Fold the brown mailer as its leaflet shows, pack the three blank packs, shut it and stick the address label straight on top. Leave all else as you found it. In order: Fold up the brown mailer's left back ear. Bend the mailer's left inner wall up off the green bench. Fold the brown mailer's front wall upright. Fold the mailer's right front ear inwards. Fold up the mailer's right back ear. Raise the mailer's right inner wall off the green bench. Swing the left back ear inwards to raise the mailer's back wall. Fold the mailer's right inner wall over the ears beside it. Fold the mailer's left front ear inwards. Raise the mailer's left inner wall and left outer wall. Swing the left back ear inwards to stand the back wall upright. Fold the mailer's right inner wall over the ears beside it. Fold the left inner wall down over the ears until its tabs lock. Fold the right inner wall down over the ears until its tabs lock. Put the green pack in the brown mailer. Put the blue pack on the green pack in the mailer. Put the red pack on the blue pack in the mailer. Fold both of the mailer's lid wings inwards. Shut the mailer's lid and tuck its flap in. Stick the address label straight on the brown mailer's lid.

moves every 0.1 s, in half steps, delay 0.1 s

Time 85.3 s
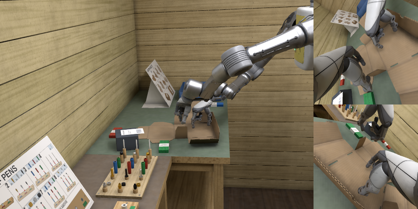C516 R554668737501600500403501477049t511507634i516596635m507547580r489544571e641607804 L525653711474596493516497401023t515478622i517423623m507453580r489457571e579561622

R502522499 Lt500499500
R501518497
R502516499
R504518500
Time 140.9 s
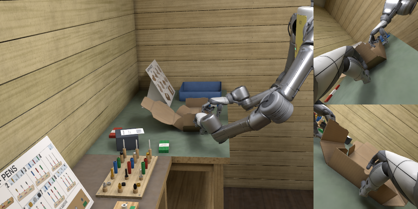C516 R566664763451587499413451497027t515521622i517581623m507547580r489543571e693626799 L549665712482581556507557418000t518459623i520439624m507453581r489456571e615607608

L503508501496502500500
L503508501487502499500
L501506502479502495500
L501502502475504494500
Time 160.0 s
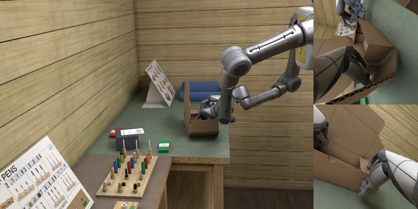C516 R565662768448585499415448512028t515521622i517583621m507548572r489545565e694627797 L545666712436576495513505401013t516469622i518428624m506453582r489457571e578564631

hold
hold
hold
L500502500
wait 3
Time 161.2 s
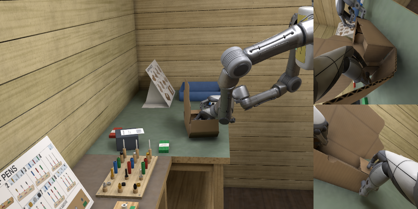C516 R565662768448585499415448512028t515521622i517584621m507548572r489545565e694627797 L545666712436576495513505401006t517465622i519433624m507453580r489457571e578564631

R498516501 Lt501495500i500505500
R498514501 Lt501495500i500505500
R500510500 Lt501495500i500506500
R500508500 Lt500500499i500506500
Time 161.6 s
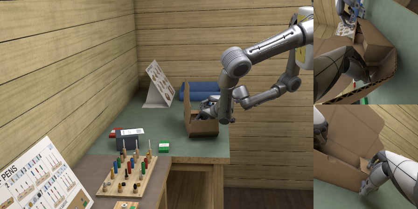C516 R565662768448586499415449512028t515521622i517583621m507548572r489545565e694627797 L545666712436576495513505401000t518459623i519439624m507453580r489457571e578564631

R500508500 Lt500498499i500501499
R500508500 Lt501492497i501506496m500500499r500500499
Lt502483493i503513491m500500497r500500497
Lt503476489i504519487m500500497
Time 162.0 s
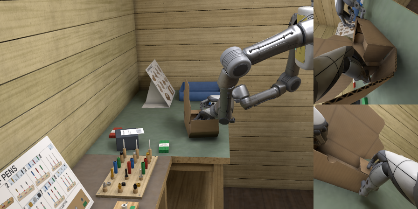C516 R565661768449586499415449512028t515521622i517583622m507548572r489545565e694627797 L545666712436576495513505401000t518458622i520443623m507453579r489457571e578564631

L500500500t502477489m500500497r500500497
Rm500500501 Lt501483493i503515491m500500497r500500497
Lt502483492i503516490m500500497r500500497
Rr500499501 Lt502484493i503515491m500500497r500500497
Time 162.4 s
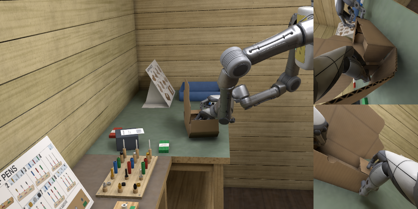C516 R565661768449586499415449512028t515522622i517583622m507548573r489545565e693626798 L545666713436576495513505401000t519456622i520443623m507452575r489457566e578564631

Rt500501499 Lt501485493i502514492m500500497r500499497
L499502498t501484492i503515491m500500497r500499497
Rt500501500 Lt502482491i503517489m500500497r500499497
Lt502484493i502515491m500500497r500499498
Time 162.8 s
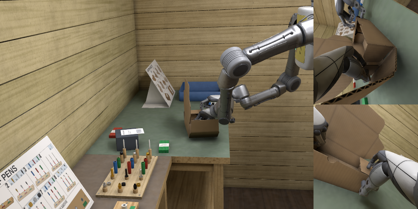C516 R565661768449586499415449512027t515522622i517583622m507548573r489544565e693626798 L545666712436576495513505401000t519456622i521443623m507452571r489456562e578564631

Rt500502500 Lt502482492i503517490m500499497r500499499
Rm500500499r500501499 Lt502480490i504519488r500498499
Rt500501500 Lt502479490i504520487
R500508500 Lt502479490
R500506500 Lt502479490
R500504500m500500501 Lt502479489
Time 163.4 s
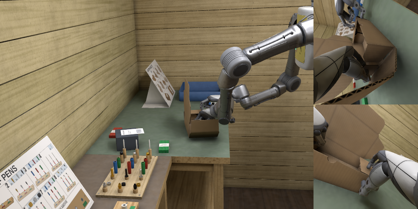C516 R565661768449586499415449512027t515522622i517583622m507548573r489545565e693626798 L545666713436576495513505401000t519456622i520443623m507451568r489453560e578564631

R502502499r500499501 Lt502479489
R502502499 Lt502479490
Lt502479490
Lt502479490
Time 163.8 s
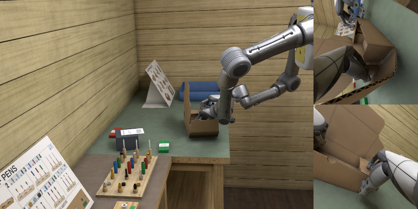C516 R565661768449586499414450512027t515522622i516582623m507548573r489544565e693626798 L545666713436576495513505401000t519456622i520443623m507451568r489453560e578564631

Lt502479490
Rm500500501 Lt502479490
Ri500498501 L499500498t502479490
Rr500500501 L497500499t502479490
Ri500498500 L497498499t502479489
L497498499t502479489
Rt500499500m500500501 Lt502479489
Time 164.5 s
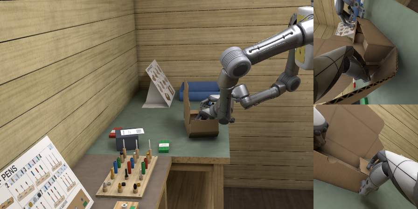C516 R565661768449586499414450512027t515522622i516582623m507548574r489544566e693626798 L544666713436576495513505401000t519456622i520443623m507451568r489453560e578564631

Rr500500501 L499500498t502479490
Rm500500501 Lt502479490
R500502500t500499500i500499501m500500505r500499505 Lt503479490
R500500500500500494500i500498501 Lt503479490
R503500501500500489500t500499500 Lt503479489
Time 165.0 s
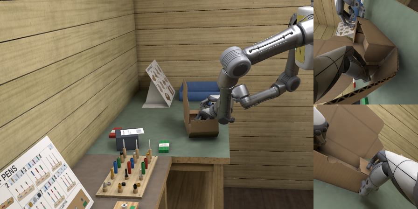C516 R565661768450586499414450512027t515521622i516582623m507547577r489544568e693626798 L544666713436576495513505401000t519456622i520443623m507451568r489453560e578564631

R503504501m500500501 Lt503479489
R502508499 Lt503479490
R500512500 Lt503479490
R500516500i500497501e492498503 Lt503479490
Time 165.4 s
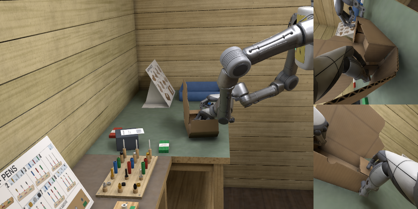C516 R565661768453588499412453512028t515521622i516582623m507547580r489543571e691625801 L544666713436576495513505401000t519456622i520443623m507451568r489453560e578564631

R500520500e492498503 Lt503479489
R498522501e493500498 Lt503479489
Ri500495502e493502498 Lt503479489
Lt503479489
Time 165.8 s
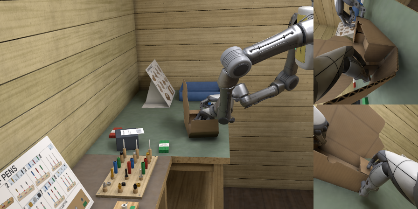C516 R565661768452587499413452512029t515521622i516583622m507547580r489543571e691625800 L544666712436576495513505401000t519456622i520443623m507451568r489453560e578564631

Lt503479489
Ri500494503 Lt503479489
Lt502484493i503516491
Lt501494498i501506497
Lt500501500i501500500
Ri501494502 Li501499500
Li500499500
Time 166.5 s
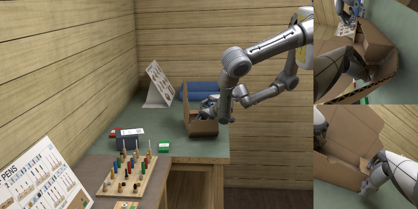C516 R565661768451587499413451512028t515521622i516582623m507547580r489543571e691625800 L544666712436576495513505401000t518457622i520442623m507451567r489453560e578564631

Ri501493502 Lt500500499i500499500
Lt500503500i500497500
Lt499507500i499493500m500501504r500501503
Lt498510500i498490500m500501506r500501506
Lt499509500i498491500m500500506r500501506
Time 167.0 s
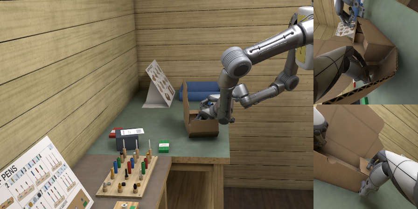C516 R565661768451587499413451512028t515521622i516582623m507547580r489543571e691625800 L544666712436576495513505401000t518461622i520437624m507452569r489454561e578564631

Ri501493503 Lm500500507r500501506
Li499498500m500500506r500502505
Lm500501505
Ri501493502 Lr500501502
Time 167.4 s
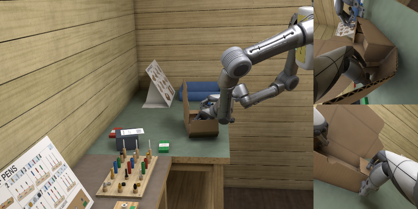C516 R565661768451587499413451512028t515521622i516581624m507547580r489543571e691625800 L544666712436576495513505401013t516470622i518429624m507453578r489456569e578564631

hold
L502498499
L502494499
Ri501493501
hold
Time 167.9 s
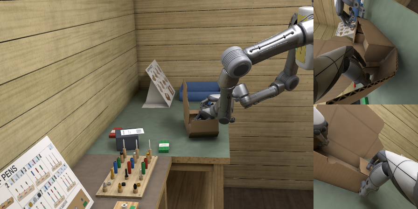C516 R565661768451587499414451512028t515520622i516581624m507547580r489543571e691625800 L545665712436576495513505401013t516470622i518428624m507453580r489457571e578564630

hold
L513484501t499504500i499496500
L526464501t499507500i499493500
L536444500t498510500i499491500e495470476
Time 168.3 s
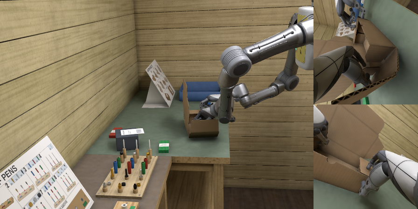C516 R565661768451587499413451512028t515520622i517581623m507547580r489543571e691625800 L546664712436576495513505401014t516471622i518427624m507453580r489457571e578563630

L539428501502498499500e494460477
L523408500511486490500e492442473
L504394494522472479500e498438454
L503408467529462474500e511454426
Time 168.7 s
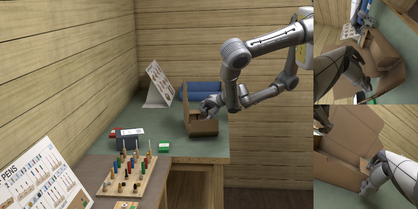C516 R565661768451587499413451512028t515520622i516581623m507547580r489543571e691625800 L553648712438578495518508402028t515480622i517419624m507453580r489457571e576553625

L507436433532458471500e526474403
R502524499 L514472405533460473500e543500386
Ri501493501 L518506391531462474500e558522380
L516540398531462474500e566546395
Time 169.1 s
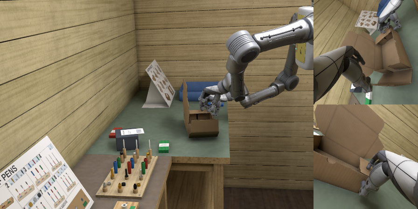C516 R565661768451587499413451512028t515520622i516582623m507547580r489543571e691625800 L555634700456590499548522415028t515481622i516418624m507453580r489457571e582547605

Ri501492501 L510568417533460473500e564564419
L504596452533460473500e552586457
Ri501491501 L499604481528466477500e540594487
L499570496516480486500
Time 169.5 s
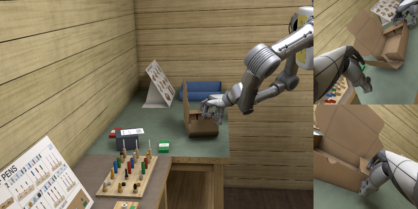C516 R565661768451587500413451512028t515520622i516582624m507547580r489543571e691625800 L559648683474596511574527439029t515481622i516418624m507453580r489457571e594560588

hold
L501502502502498499500
Ri501491501
hold
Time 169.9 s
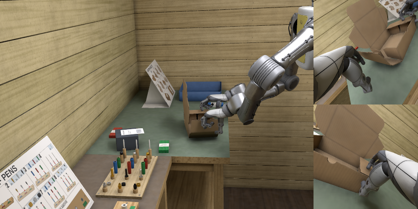C516 R565661768451587499413451512028t515520622i516582623m507547580r489543571e691625800 L559657683479596517581527448029t515481622i516418624m507453580r489457571e598568588

L500500506
R500522500 L499498526503508503500
Ri501490501 L495496544506516504500
R501520502 L493494545508522505500
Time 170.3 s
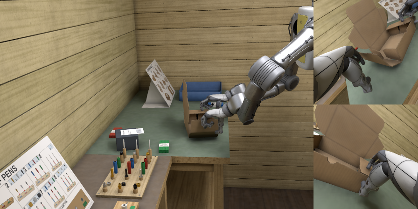C516 R565661768451587500413451512028t515520622i516582623m507547580r489543571e691625800 L559656685479596518580528447029t515481622i516418624m507453580r489457571e597569589

L495490538511524507500e503512503
L497492531512526508500
L493496528512528508500
L493502528512528508500
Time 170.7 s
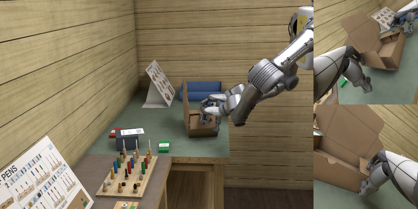C516 R565661768451587499413452512028t515520622i516581624m507547580r489543571e691625801 L557655694478593528568536436029t515481622i516418624m507453580r489457571e598572590

L497504531512528508500
Ri501491500 L499504532512524508500
L495508517505516509500i500499500
L492512503503512508500
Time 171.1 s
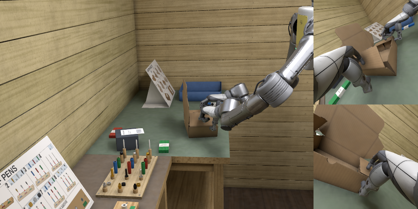C516 R565661768451587499413452512028t515520622i516581624m507547580r489543571e691625801 L556655702479589541551546427028t515481622i516419624m507453580r489457571e609588590

L494512507507514506500e617630557
L493516511510518509500e588600570
R501522502 L494520517511522513500
L492522520510522516500
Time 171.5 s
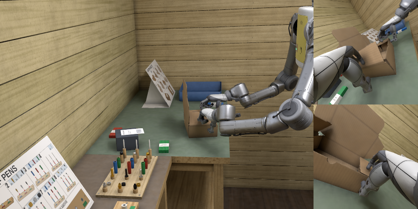C516 R565661768451587499413452512028t515520622i516581624m507547580r489543571e691625801 L555658703479586546540551424029t515481622i516418623m507453580r489457571e632614600

L493516515507518514500
L495508508505508507500
L498506505
Li500501501
